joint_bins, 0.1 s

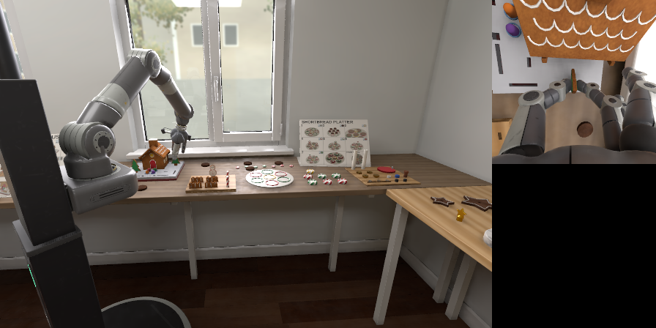R joints -21 46 7 85 4 56 -46, 595 367 88, -10 31 -94, 71 69 15, 2, tips 0 -14 175, 30 94 176, 0 11 178, -30 94 176. Torso joints 765. Base. Camera -187 -871 505, 71 62 -32, 66 -76 -1

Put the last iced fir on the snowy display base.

124 131 125 123 123 134 131 1 128 128 128 128 128 128 128 128 128 128 128 128 128 128 128 128
